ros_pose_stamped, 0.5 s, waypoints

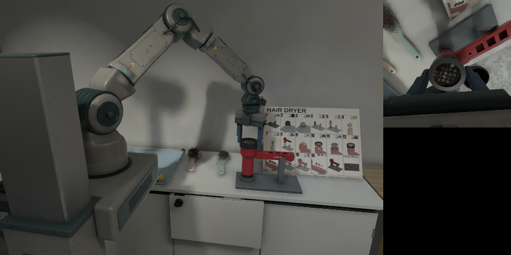R 443 -410 178, 0 0 -100, -43 -90 0, 72. Base. Camera -568 -400 557, 93 20 -31, 21 -98 -2
pose: {position: {x: 0.4435, y: -0.4098, z: 0.1781}, orientation: {x: -0.976, y: 0.218, z: -0.002, w: 0.002}}
gripper: {position: 0.0721}
base: {forward: 0.0000, left: 0.0000, turn_left: 0.000}

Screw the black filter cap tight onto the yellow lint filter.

pose: {position: {x: 0.4432, y: -0.4097, z: 0.1771}, orientation: {x: -0.760, y: 0.650, z: -0.001, w: 0.003}}
gripper: {position: 0.0662}
